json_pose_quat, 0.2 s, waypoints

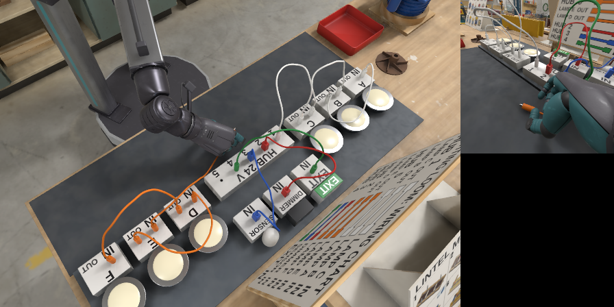R 623 -345 26, -1 53 -85, 100 1 0, 8, tips 18 29 104, 18 67 105, 7 36 87, -8 31 78, -18 32 71. Base. Camera 847 -764 769, -22 43 -87, 88 48 1
{"arm": {"position": [0.623, -0.345, 0.026], "rotation": [0.196, -0.676, -0.685, -0.191], "gripper": 0.008, "thumb": [0.018, 0.029, 0.104], "index": [0.018, 0.067, 0.105], "middle": [0.007, 0.036, 0.087], "ring": [-0.008, 0.031, 0.078], "little": [-0.018, 0.032, 0.071]}, "base": [0.000, 0.000, 0.000]}

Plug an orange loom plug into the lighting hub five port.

{"arm": {"position": [0.623, -0.335, 0.010], "rotation": [0.193, -0.684, -0.676, -0.194], "gripper": 0.009, "thumb": [0.017, 0.029, 0.104], "middle": [0.006, 0.036, 0.087], "ring": [-0.008, 0.030, 0.077]}}
